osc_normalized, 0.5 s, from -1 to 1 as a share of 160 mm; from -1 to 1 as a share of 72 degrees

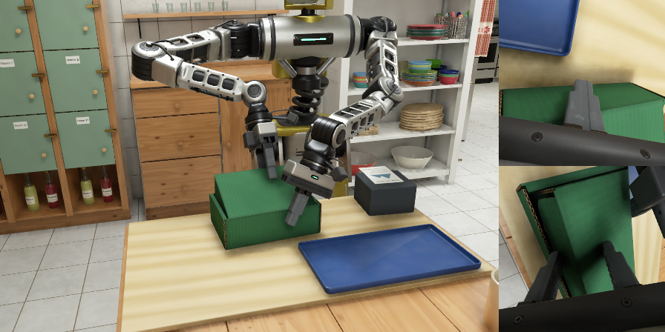R 419 -186 903, 49 8 -87, 85 14 50, 49. L 549 -157 849, 23 -43 -87, 7 -89 46, 0. Base. Camera 1385 -342 1302, -93 11 -36, 12 99 -3

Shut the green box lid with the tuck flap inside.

[-0.041, -0.009, -0.027, -0.037, 0.218, 0.002, -0.02, 0.000, 0.000, 0.000, 0.000, 0.000, 0.000, 1.00, 0.000, 0.000, 0.000]
